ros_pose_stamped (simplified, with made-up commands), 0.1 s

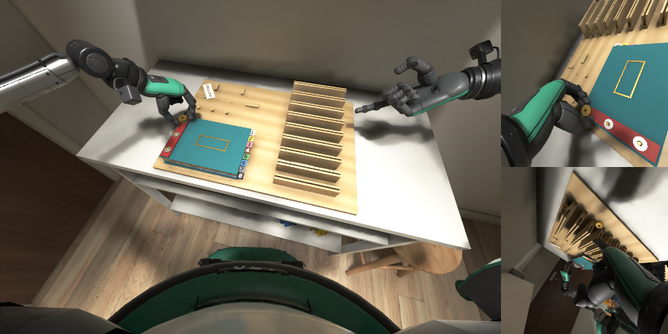R 498 -278 198, 19 95 26, 3 26 -97, 56, tips 17 21 106, 27 143 97, 6 40 64, -10 38 59, -21 38 54. L 505 207 68, -1 0 -100, -66 75 1, 28, tips 15 -25 124, 24 -68 125, 7 -68 126, -10 -41 58, -22 -40 54. Base. Head 1 52. Camera 131 2 446, 49 1 -87, 2 -100 0
right_pose: {position: {x: 0.4983, y: -0.2783, z: 0.1979}, orientation: {x: -0.604, y: 0.065, z: -0.072, w: 0.791}}
right_gripper: {position: 0.0555}
right_thumb: {thumb_x: 0.0167, thumb_y: 0.0212, thumb_z: 0.1060}
right_index: {index_x: 0.0268, index_y: 0.1432, index_z: 0.0972}
right_middle: {middle_x: 0.0055, middle_y: 0.0402, middle_z: 0.0639}
right_ring: {ring_x: -0.0097, ring_y: 0.0377, ring_z: 0.0592}
right_little: {little_x: -0.0210, little_y: 0.0376, little_z: 0.0541}
left_pose: {position: {x: 0.5051, y: 0.2070, z: 0.0679}, orientation: {x: 0.351, y: -0.937, z: -0.003, w: 0.005}}
left_gripper: {position: 0.0279}
left_thumb: {thumb_x: 0.0154, thumb_y: -0.0251, thumb_z: 0.1239}
left_index: {index_x: 0.0241, index_y: -0.0678, index_z: 0.1253}
left_middle: {middle_x: 0.0070, middle_y: -0.0682, middle_z: 0.1255}
left_ring: {ring_x: -0.0098, ring_y: -0.0408, ring_z: 0.0585}
left_little: {little_x: -0.0219, little_y: -0.0396, little_z: 0.0537}
base: {forward: 0.0000, left: 0.0000, turn_left: 0.000}
head: {pan: 0.024, tilt: 0.915}

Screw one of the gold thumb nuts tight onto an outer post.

right_pose: {position: {x: 0.4987, y: -0.2785, z: 0.1982}, orientation: {x: -0.604, y: 0.066, z: -0.072, w: 0.791}}
right_index: {index_x: 0.0272, index_y: 0.1434, index_z: 0.0973}
right_middle: {middle_x: 0.0055, middle_y: 0.0399, middle_z: 0.0646}
right_ring: {ring_x: -0.0100, ring_y: 0.0377, ring_z: 0.0595}
right_little: {little_x: -0.0204, little_y: 0.0375, little_z: 0.0542}
left_pose: {position: {x: 0.5047, y: 0.2069, z: 0.0682}, orientation: {x: 0.531, y: -0.848, z: -0.001, w: 0.003}}
left_gripper: {position: 0.0283}
left_thumb: {thumb_x: 0.0148, thumb_y: -0.0254, thumb_z: 0.1239}
left_index: {index_x: 0.0241, index_y: -0.0682, index_z: 0.1253}
left_middle: {middle_x: 0.0060, middle_y: -0.0680, middle_z: 0.1255}
left_ring: {ring_x: -0.0099, ring_y: -0.0406, ring_z: 0.0620}
left_little: {little_x: -0.0216, little_y: -0.0393, little_z: 0.0557}
base: {forward: 0.0001, left: 0.0001, turn_left: 0.000}
head: {pan: 0.025, tilt: 0.914}
